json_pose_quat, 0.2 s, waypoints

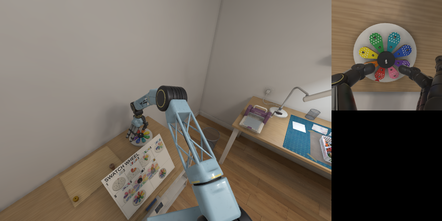R 850 261 876, -3 5 -100, -62 78 5, 54, tips 0 -39 163, 30 118 162, 0 38 165, -30 113 166. Base. Camera 24 187 1757, 77 -15 -63, -19 -98 0
{"arm": {"position": [0.850, 0.261, 0.876], "rotation": [0.006, 0.327, -0.945, -0.026], "gripper": 0.054, "thumb": [0.000, -0.039, 0.163], "index": [0.030, 0.118, 0.162], "middle": [0.000, 0.038, 0.165], "ring": [-0.030, 0.113, 0.166]}, "base": [0.000, 0.000, 0.000]}

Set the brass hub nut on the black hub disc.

{"arm": {"position": [0.850, 0.261, 0.883], "rotation": [0.007, 0.327, -0.945, -0.026], "gripper": 0.053, "thumb": [0.000, -0.040, 0.163], "index": [0.030, 0.124, 0.158], "ring": [-0.030, 0.125, 0.156]}}
